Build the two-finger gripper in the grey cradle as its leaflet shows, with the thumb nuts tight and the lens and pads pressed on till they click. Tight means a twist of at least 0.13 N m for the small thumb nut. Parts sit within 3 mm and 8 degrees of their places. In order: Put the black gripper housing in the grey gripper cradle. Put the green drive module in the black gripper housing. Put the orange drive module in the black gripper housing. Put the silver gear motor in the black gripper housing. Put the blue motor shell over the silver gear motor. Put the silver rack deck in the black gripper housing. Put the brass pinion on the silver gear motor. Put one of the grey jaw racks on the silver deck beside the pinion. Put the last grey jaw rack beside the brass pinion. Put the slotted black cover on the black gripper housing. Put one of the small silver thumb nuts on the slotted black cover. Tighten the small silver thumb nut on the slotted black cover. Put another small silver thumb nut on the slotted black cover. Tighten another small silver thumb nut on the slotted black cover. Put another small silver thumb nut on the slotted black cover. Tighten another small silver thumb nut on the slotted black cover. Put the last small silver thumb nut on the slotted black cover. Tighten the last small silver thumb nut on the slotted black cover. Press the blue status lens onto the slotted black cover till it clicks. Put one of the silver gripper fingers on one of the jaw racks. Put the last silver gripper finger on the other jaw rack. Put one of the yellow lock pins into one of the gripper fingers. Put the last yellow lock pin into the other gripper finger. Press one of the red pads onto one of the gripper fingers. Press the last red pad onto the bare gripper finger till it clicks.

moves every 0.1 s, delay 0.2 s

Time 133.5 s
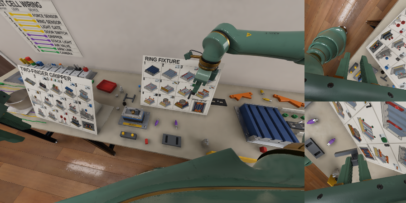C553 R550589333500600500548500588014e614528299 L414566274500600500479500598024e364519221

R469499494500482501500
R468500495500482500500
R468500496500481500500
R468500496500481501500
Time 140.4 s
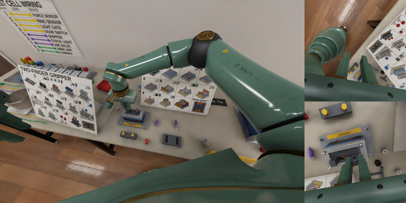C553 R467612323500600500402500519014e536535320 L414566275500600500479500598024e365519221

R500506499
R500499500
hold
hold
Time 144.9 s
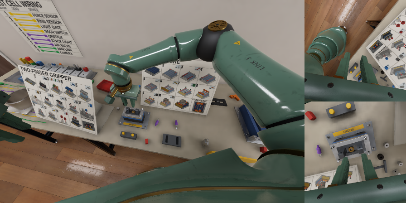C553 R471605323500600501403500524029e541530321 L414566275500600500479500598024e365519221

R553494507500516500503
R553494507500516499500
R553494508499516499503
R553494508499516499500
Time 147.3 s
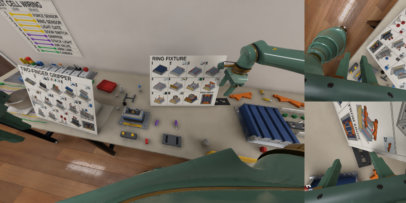C553 R602606350499600500509500600066e626535283 L414566275500600500479500598024e365519222

R503504502501502499504
hold
hold
hold
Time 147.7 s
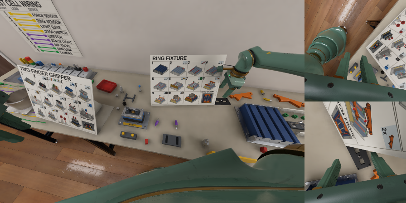C553 R606613353500600500518500598070e624535286 L414566274500600500479500598024e365519221

hold
R513503500500497500500
R525509500499493500500
R524523500499491500503
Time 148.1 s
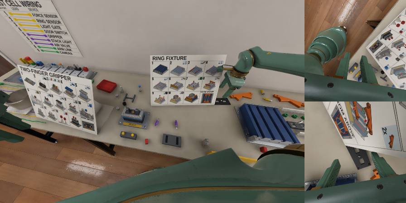C553 R607613353500600501517499599070e624535286 L414566274500600500479500598024e365519221

R516535501500491500500
R508535500500492500494
R503527500501494500500
R501515499501497500500
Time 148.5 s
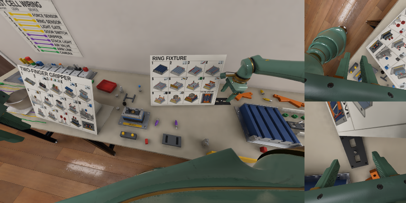C553 R616625353500600499504501600073e623538288 L414566274500600500479500598024e365519221

R500505499
hold
hold
hold
hold
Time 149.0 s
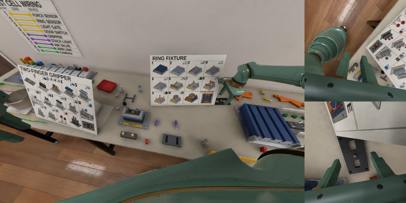C553 R616631353500600500500500600068e622541290 L414566274500600500479500598024e365519221

R500500500
R500503500
R500505499
R500505499
R500505500
R500505500
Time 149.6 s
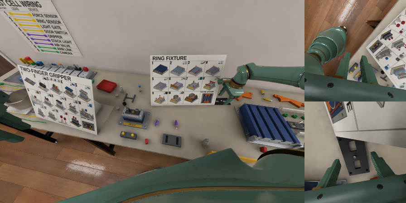C553 R616632353500600500501500600068e622541290 L414566274500600500479500598024e365519221

R500505500
R500505500
R500505500
R500505499
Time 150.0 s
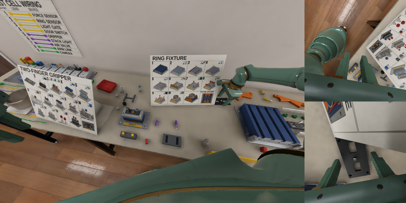C553 R616635353500600500501500600068e621542291 L414566274500600500479500598024e365519221

R500503499
hold
hold
R500500500500500500460
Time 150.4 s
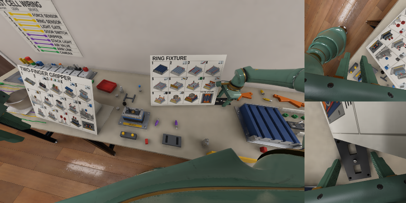C553 R616637353500600500501500600068e620543292 L414566274500600500479500598024e365519221

R500500500500500500460
R500499500500500500460
R500499500500500500490
R500499500500500500490
R500499499500500500490
hold
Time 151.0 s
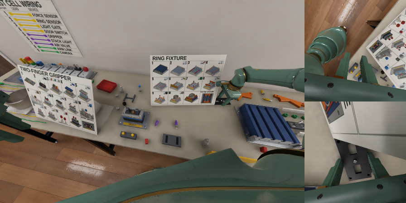C553 R616637353500600500500500600055e620543292 L414566274500600500479500598024e365519221

hold
hold
R500500500
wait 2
R501485500
R504470501
R511460501
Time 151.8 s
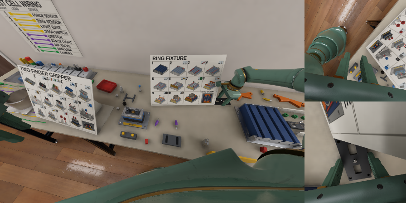C553 R616636353500600500500500600055e620543292 L414566274500600500479500598024e365519221

R516454501
R515451498
R508453493
R491461482
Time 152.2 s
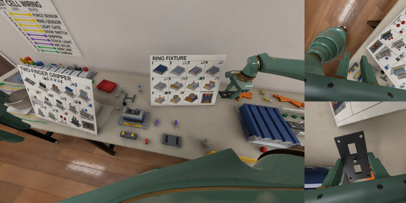C553 R621618354500600500500500600055e624538286 L414566274500600500479500598024e365519221

R475470473499499500500
R466477468
R462482468
R457487472
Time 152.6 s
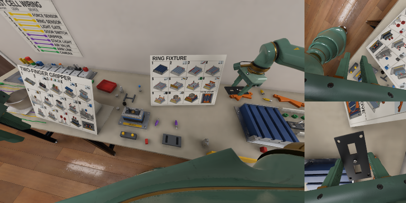C553 R616602345500600500500500600055e630536276 L414566274500600500479500598024e365519221

R453493477
R450499483
R447503489500499501500
R447504494e489488527
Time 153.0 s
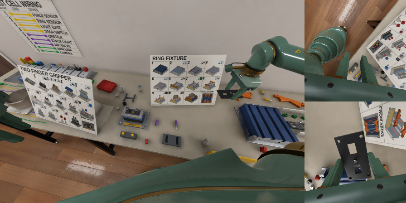C553 R597597334501600500500500600055e632538270 L414566274500600500479500598024e365519221

R447503496e485485533
R446501497
R446501498
R446501496
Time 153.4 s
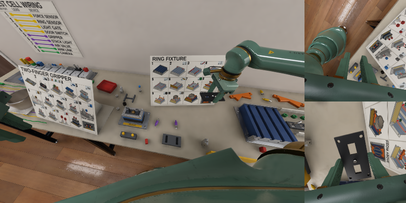C553 R574600332501600500499500600055e627534281 L414567275500600500479500598024e365519222

R447501494
R447501492500499501500e467492534
R447501490
R447500489
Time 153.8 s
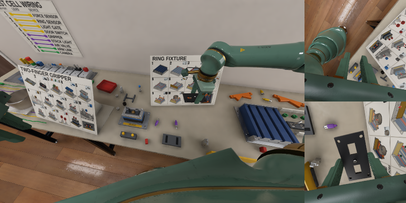C553 R551600331501600500499500600055e616530297 L414567275500600500479500598024e365519222

R447501487
R449501488
R452501488
R460500490
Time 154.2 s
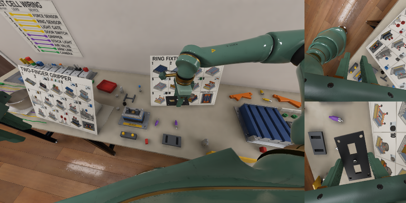C553 R528600326501600500498500600055e600528310 L414567275500600500479500598024e365519222

R470500493
R484500495
R495500498
R499500499
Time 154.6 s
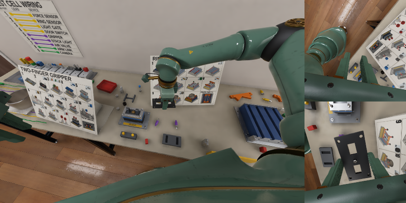C553 R513601323500600500498500600055e584529318 L414567275500600500479500598024e365519222

hold
hold
hold
B500502498
B499510492
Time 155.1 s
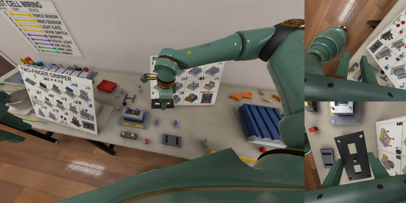C553 R512601323500600500498500600055e583529318 L414567275500600500479500598024e365519221

B498520484
B498529476
B498537470
B497542466
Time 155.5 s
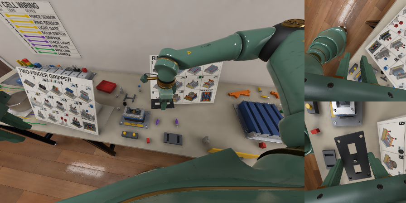C553 R512601323500600500498500600055e583529320 L413567275500600500479500598024e366519221

B497544464
B497544464
B497541466
B498535471
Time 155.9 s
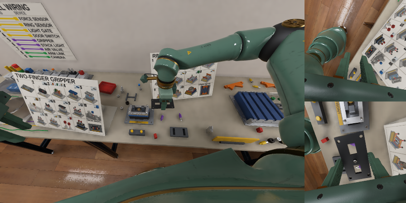C553 R512601323500600500498500600055e583529318 L414567275500600500479500598024e365519222

B498528478
B499518486
B499508494
hold
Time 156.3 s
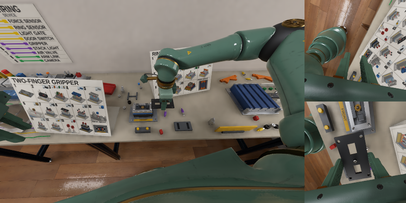C553 R513601323500600500498500600055e584529319 L414567275500600500479500598024e366519221

hold
hold
hold
hold
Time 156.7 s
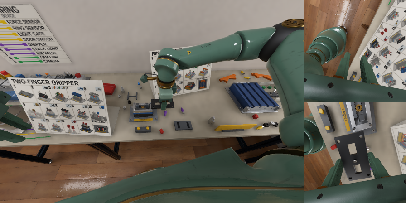C553 R512601323500600500498500600055e583529318 L414567275500600500479500598024e364519221

hold
R491501503
R480503506
R470504509
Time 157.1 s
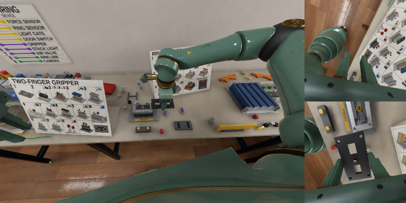C553 R512601323500600500498500600055e583529318 L414567275500600500479500598024e364519222

R464505511
R464506511
R468507510501499501500
R478510507
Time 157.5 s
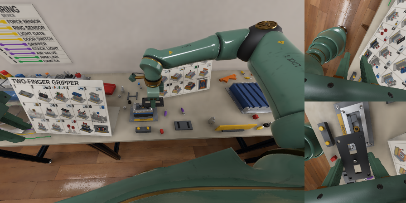C553 R498603327500600499498501600055e571531322 L414567275500600500479500598024e365519221

R488512504
R496508501
R500503500500500500500
hold
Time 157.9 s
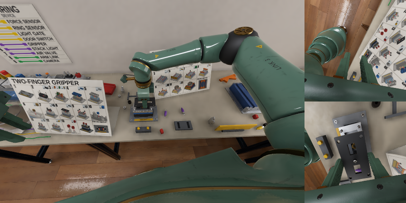C553 R490608330500600500497500600055e561534323 L414567275500600500479500598024e365519222

hold
hold
R498500500
R496502500
R495502500
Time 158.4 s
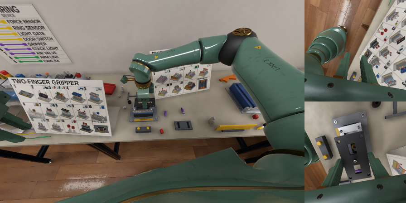C553 R490608330500600500497500600055e560535323 L414567275500600500479500598024e365519221

R496502500
R496502500
R496502500
R497502500
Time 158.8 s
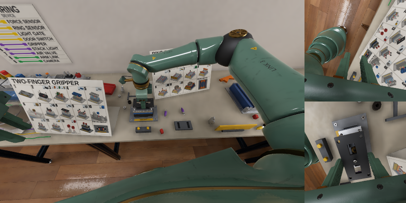C553 R488609330500600500497500600055e558536323 L414567275500600500479500598024e365519221

R498503500
R499503499
R500503499
R500504500
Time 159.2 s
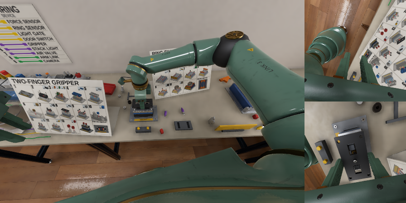C553 R486611330500600500497500600055e557536323 L414567275500600500479500598024e365519221

R500504500
R500504500
R500504499
R501505499
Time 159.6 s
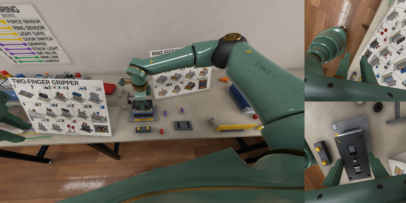C553 R486613330500600500497500600055e556538323 L414567275500600500479500598024e365519221

R501505500
R500505500
R500504500
R500504500
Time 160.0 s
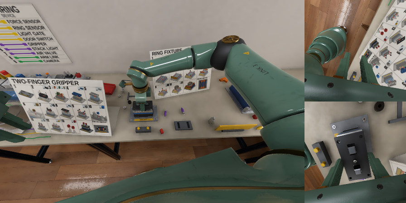C553 R486615330500600500497500600055e556539323 L414567275500600500479500598024e365519222

R500504500
R500505500
R500505500
R501506500
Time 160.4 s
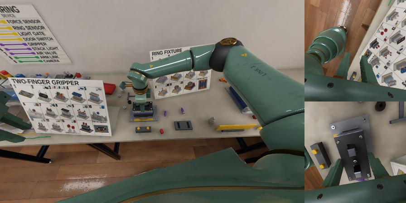C553 R486617330500600500497500600055e556540323 L414567275500600500479500598024e365519222

R501508500
R500500500
hold
hold
